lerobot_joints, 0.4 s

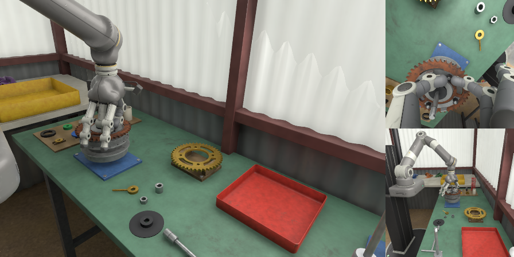R joints -83 45 -80 130 39 66 91, 439 113 882, 0 0 -100, -80 -60 0, 6, tips 0 -17 158, 30 108 169, 0 13 160, -30 108 169. Torso joints 704. Base. Camera 140 -581 1243, 61 66 -44, 75 -66 5
{"j1.pos": -82.5, "j2.pos": 45.4, "j3.pos": -80.0, "j4.pos": 130.3, "j5.pos": 39.2, "j6.pos": 66.4, "j7.pos": 91.3, "grip.pos": 4, "thumb_x.pos": 0.0, "thumb_y.pos": -17.1, "thumb_z.pos": 158.2, "index_x.pos": 30.3, "index_y.pos": 107.8, "index_z.pos": 169.2, "middle_x.pos": 0.0, "middle_y.pos": 12.6, "middle_z.pos": 160.0, "ring_x.pos": -30.3, "ring_y.pos": 108.1, "ring_z.pos": 168.9, "t1.pos": 704.0, "forward.pos": 0.0, "left.pos": 0.0, "turn_left.pos": 0.0}

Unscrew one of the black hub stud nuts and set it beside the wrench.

{"j1.pos": -79.6, "j2.pos": 36.8, "j3.pos": -73.7, "j4.pos": 130.2, "j5.pos": 33.1, "j6.pos": 57.9, "j7.pos": 66.3, "grip.pos": 0, "thumb_x.pos": 0.0, "thumb_y.pos": -8.1, "thumb_z.pos": 153.1, "index_x.pos": 30.3, "index_y.pos": 96.3, "index_z.pos": 175.2, "middle_x.pos": 0.0, "middle_y.pos": -1.0, "middle_z.pos": 152.0, "ring_x.pos": -30.3, "ring_y.pos": 95.6, "ring_z.pos": 175.9, "t1.pos": 703.9, "forward.pos": 0.1, "left.pos": 0.0, "turn_left.pos": 0.0}
